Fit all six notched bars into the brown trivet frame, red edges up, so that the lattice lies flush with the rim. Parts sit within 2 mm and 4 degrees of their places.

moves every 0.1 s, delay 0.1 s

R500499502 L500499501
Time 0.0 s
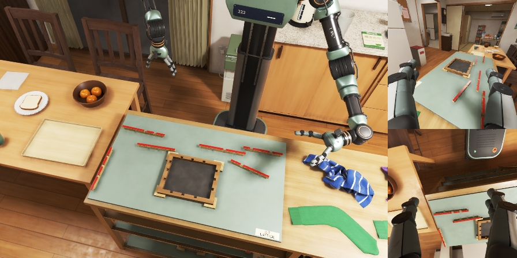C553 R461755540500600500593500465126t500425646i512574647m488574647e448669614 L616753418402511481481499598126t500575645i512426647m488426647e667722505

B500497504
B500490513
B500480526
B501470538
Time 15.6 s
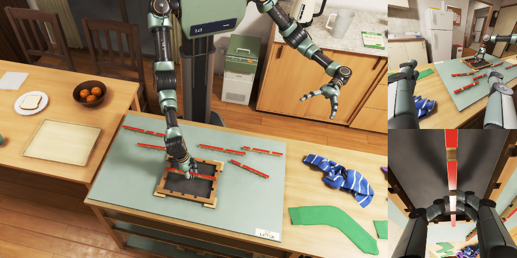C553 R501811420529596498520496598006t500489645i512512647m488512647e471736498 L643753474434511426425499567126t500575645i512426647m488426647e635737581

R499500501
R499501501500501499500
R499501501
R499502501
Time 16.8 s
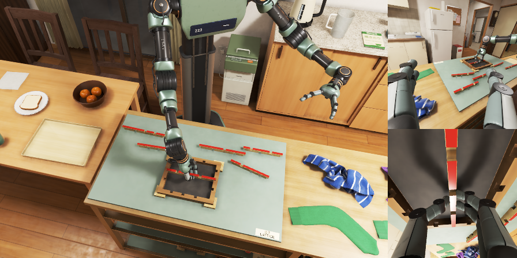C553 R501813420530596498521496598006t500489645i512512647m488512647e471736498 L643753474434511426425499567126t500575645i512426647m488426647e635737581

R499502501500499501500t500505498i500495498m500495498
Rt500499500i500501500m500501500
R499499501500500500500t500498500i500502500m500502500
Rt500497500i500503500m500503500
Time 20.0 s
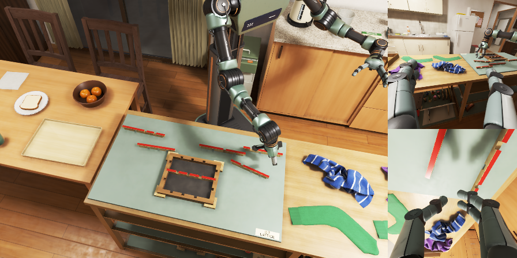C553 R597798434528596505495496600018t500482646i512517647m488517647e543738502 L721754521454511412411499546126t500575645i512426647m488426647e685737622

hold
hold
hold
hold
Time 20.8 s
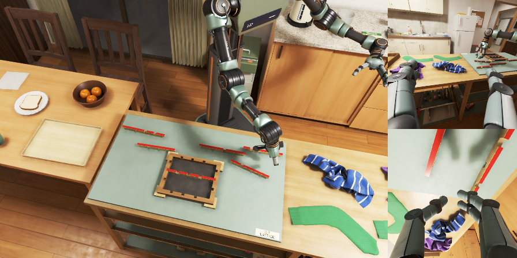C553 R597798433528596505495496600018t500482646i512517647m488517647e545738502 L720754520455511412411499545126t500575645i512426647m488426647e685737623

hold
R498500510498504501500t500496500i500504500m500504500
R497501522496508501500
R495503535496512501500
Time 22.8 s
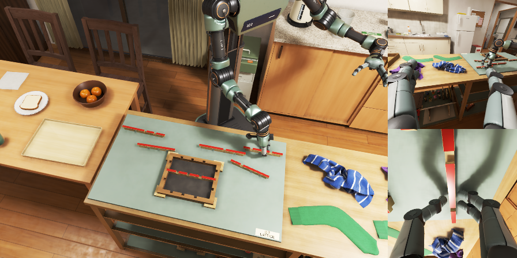C553 R594816455527596494523500597018t500482646i512517647m488517647e537755527 L720753520455511412411499545126t500575645i512426647m488426647e685737623

Rt500505500i500494500m500494500
Rt500505500i500494500m500494500
Rt500501500i500493500m500497500
Ri500493499m500499499
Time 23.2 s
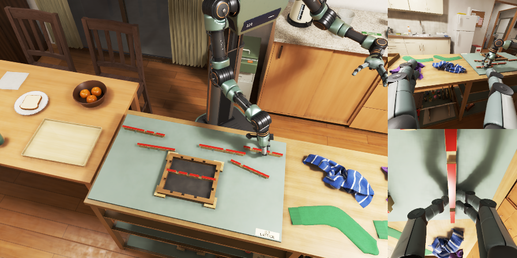C553 R594816455527596494523500597010t500486646i512514648m488512648e537755527 L720753520455511412411499545126t500575645i512426647m488426647e685737623

Rt500507497i500494497m500494497
Rt500519491i500487493m500485493
Rt500529484i500480489m500478489
Rt500530482i500477489m500475488
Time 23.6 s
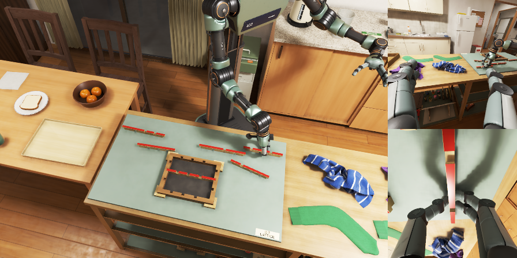C553 R594816455527596494523500597007t500487645i512511646m488511647e537755527 L720753520455511412411499545126t500575645i512426647m488426647e685737622

Rt500524487i500481492m500479491
R498494501t500521490i500484493m500482492
R498484501
R499473500
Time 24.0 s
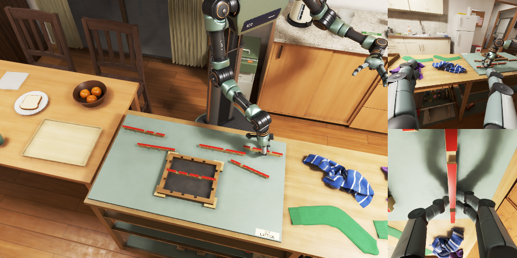C553 R593814455527596493523500597006t500488645i512511647m488511647e537755527 L720753520455511412411499545126t500575645i512426647m488426647e685737623

R498464499
R487464494501506500500
R469474486501516500500t500522488i500482492m500480491
R456485479500523499500t500521489i500483492m500481491
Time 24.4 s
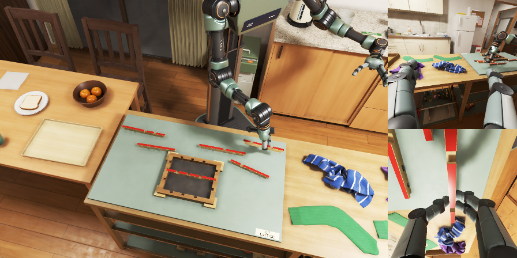C553 R590800453526596492530500595006t500488645i512511647m488511647e535755526 L720753520455511412411499546126t500575645i512426647m488426647e685737623

R450494476500526499500
R448499475501526499500
R448500475501527500500
R449501475500527500500
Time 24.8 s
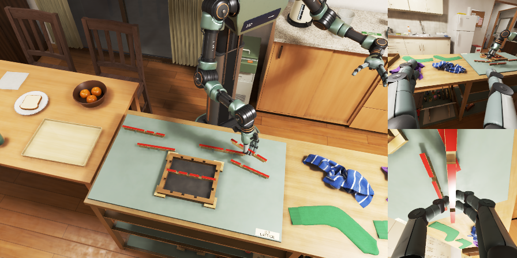C553 R568798442522596483563499577006t500488645i512511647m488511647e518753521 L720753520455511412411499546126t500575645i512426647m488426647e685737623

R449500475500527500500
R448500475500528500500
R448500475500528500500
R448500475499527500500
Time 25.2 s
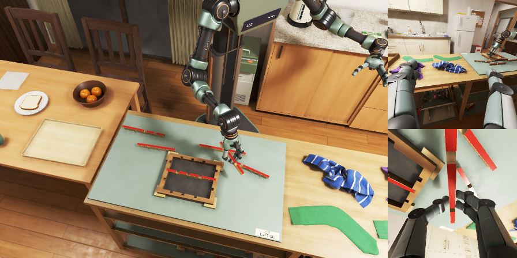C553 R546798431514596476589498545006t500488645i512511647m488511647e503747516 L720753520455511412411499545126t500575645i512426647m488426647e685737623

R449499474499527500500
R450499475500527500500
R449499474500527500500
R455505478499524500500t500522488i500482492m500480491
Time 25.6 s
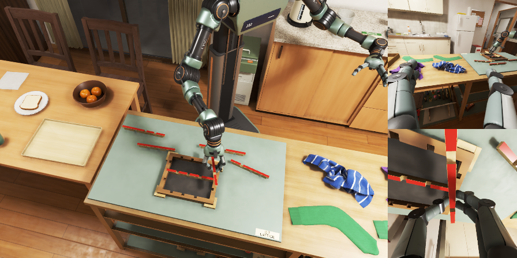C553 R523799419503596473600498506006t500488645i512511647m488511647e495740511 L720753520455511412411499545126t500575645i512426647m488426647e685737622

R462513482499521500500t500521490i500484493m500481492
R473518488500514500500t500523487i500481491m500479490
R489518495500506500500t500526486i500479490m500477489
R498512500t500529483i500477488m500475487
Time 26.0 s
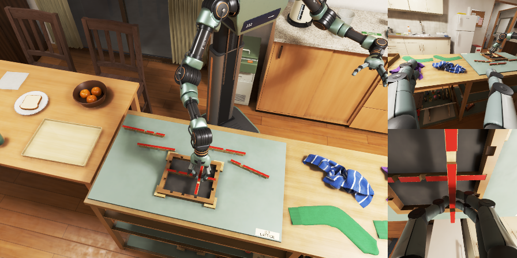C553 R509805412497596473598498479006t500488645i512511647m488511647e496736506 L719753520455511412411499545126t500575645i512426647m488426647e685737622

Rt500526485i500479489m500477488
R500500502t500521489i500483492m500481491
Rt500520490i500484493
hold
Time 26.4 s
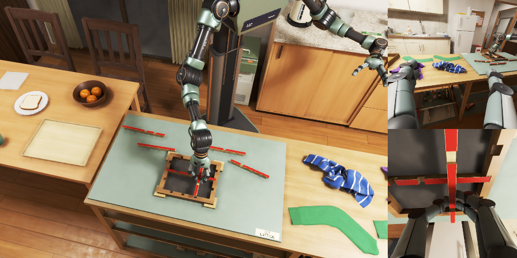C553 R509807412496596472598498479006t500488645i512511647m488511647e498737506 L720753520455511412411499545126t500575645i512426647m488426647e685737623

hold
hold
R501498501
hold
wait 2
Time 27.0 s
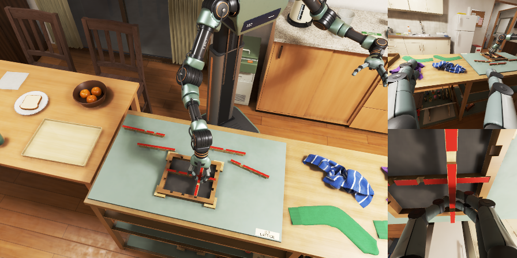C553 R509807412496596472598498479006t500488645i512511647m488511647e498737506 L720753520455511412411499545126t500575645i512426647m488426647e685737623

R499501501499500499500
R499503502499499498500
R499503502499499498500
hold
R500501501
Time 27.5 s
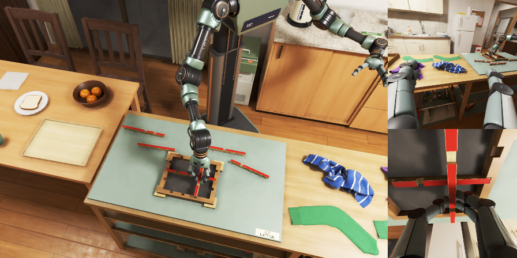C553 R509808412498596471598496480006t500488645i512511647m488511647e497737506 L720753520455511412411499545126t500575645i512426647m488426647e685737623

R500502501
R500503501
R500503501
hold
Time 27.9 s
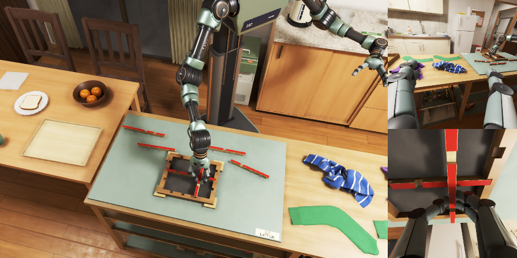C553 R509810412499596471598495480006t500488645i512511647m488511647e497737506 L720753520455511412411499545126t500575645i512426647m488426647e685737623

R499500501
R499499501
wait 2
R499500501
R499501501
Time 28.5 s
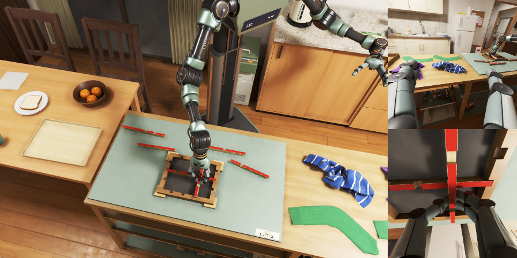C553 R509811412499596471598495480006t500488645i512511647m488511647e498737506 L720753520455511412411499545126t500575645i512426647m488426647e685737623

hold
R499500501499500499500
R499501501
R499502501
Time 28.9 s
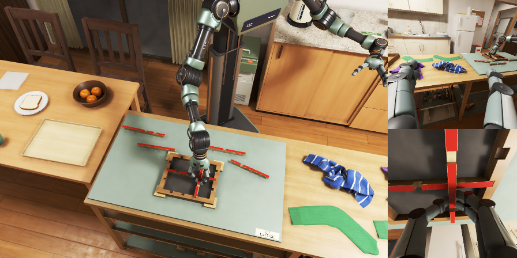C553 R509811412499596470598494480006t500488645i512511647m488511647e498738507 L720753520455511412411499545126t500575645i512426647m488426647e685737623

R500503501
R500503501
hold
hold
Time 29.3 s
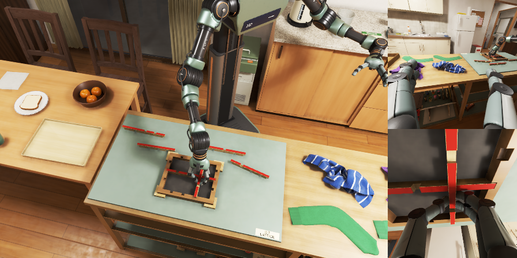C553 R509813412499595470598494480006t500488645i512511647m488511647e498738507 L720753520455511412411499545126t500575645i512426647m488426647e685737623

hold
R499496501
R499494501
R499495501
hold
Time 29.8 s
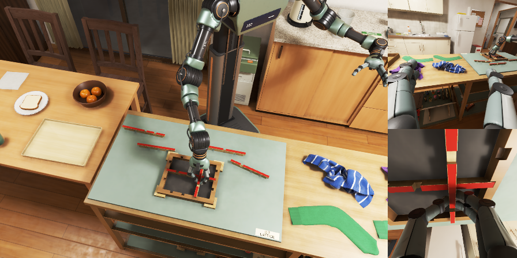C553 R509812412499595470598494480006t500488645i512511647m488511647e498738507 L720753520455511412411499545126t500575645i512426647m488426647e685737622

hold
hold
R500498501501500500500
hold
hold
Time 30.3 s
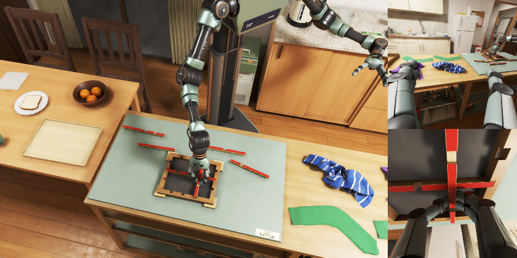C553 R509811412499596471598495480006t500488645i512511647m488511647e498737506 L720753520455511412411499545126t500575645i512426647m488426647e685737622

R500499501500499501500
R500500501
R500501501500500500500
R500503501
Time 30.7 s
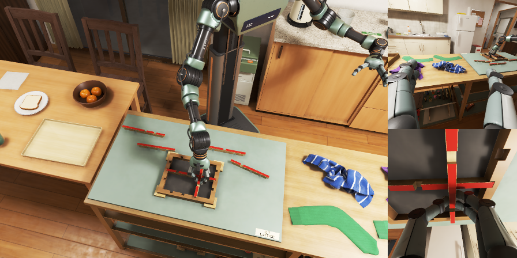C553 R509811412499596471598496481006t500488645i512511647m488511647e498738506 L720753520455511412411499545126t500575645i512426647m488426647e685737623

R500503501
R500502501
hold
hold
